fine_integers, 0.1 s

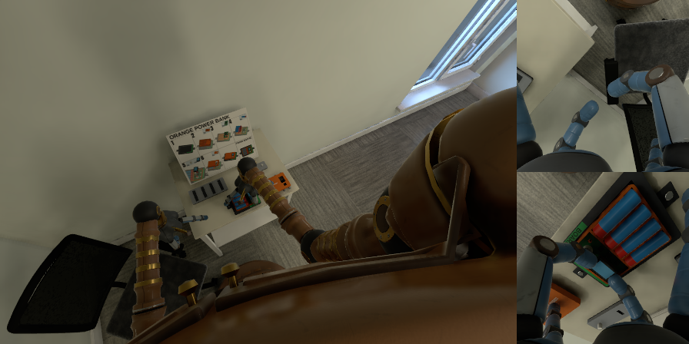R 538 -150 28, 0 0 -100, 100 9 0, 31, tips 0 -25 163, 132 0 168, 0 26 163, -132 0 168. L 447 232 108, 0 0 -100, -100 -9 0, 26, tips 0 23 163, 146 0 157, 0 -23 163, -146 0 158. Base. Camera 96 -24 1086, 45 -18 -87, -37 -93 0
53763,-15016,2770,21219,23137,25,3101,0,-2493,16276,13162,0,16814,-17,2567,16264,-13222,-27,16831,44680,23248,10838,-23204,21148,-14,2640,0,2312,16314,14581,-1,15737,18,-2287,16297,-14568,12,15769,0,0,0

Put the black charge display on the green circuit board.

53744,-15028,2736,21121,23234,9,3123,0,-2592,16276,13237,0,16777,-17,2569,16265,-13183,-20,16857,44677,23251,10839,-23196,21141,-3,2596,0,2344,16338,14666,-1,15696,0,-2310,16346,-14520,13,15813,-10,7,2
